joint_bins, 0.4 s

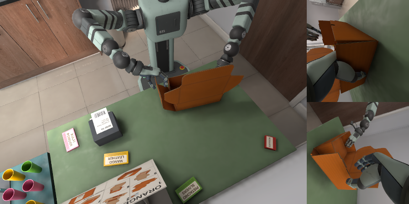R joints 145 49 37 100 9 -36 -103, 538 -163 145, 44 21 -87, 4 97 25, 39, tips 13 13 104, 17 64 106, 4 65 105, -10 65 102. L joints 132 38 39 107 12 -9 -118, 555 119 22, 58 3 -82, 1 100 4, 5, tips 11 -28 105, 17 -44 106, 4 -45 104, -11 -45 102. Torso joints 517. Base. Camera 1023 -252 821, -51 5 -86, 24 97 -9

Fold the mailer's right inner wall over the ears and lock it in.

101 170 134 120 88 112 129 122 128 128 128 128 128 128 128 128 128 128 128 128 128 128 128 128 128 128 128 0 128 128 128 128 128 128 128 128 128 128 128 128 128 128 128 128
